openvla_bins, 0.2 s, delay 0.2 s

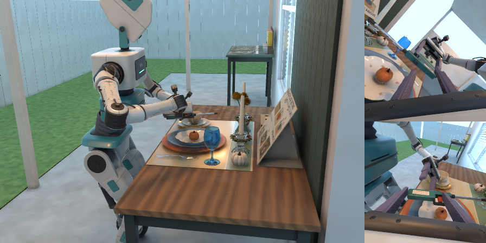R -27 -36 1797, -5 16 99, 100 -6 6, 105. L -25 -43 1858, -4 27 -96, -61 -77 -19, 60. Base. Camera 679, -3 -95 -31

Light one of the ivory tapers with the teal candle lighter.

128 128 128 128 128 128 190 134 126 129 134 137 100 120 128 128 128
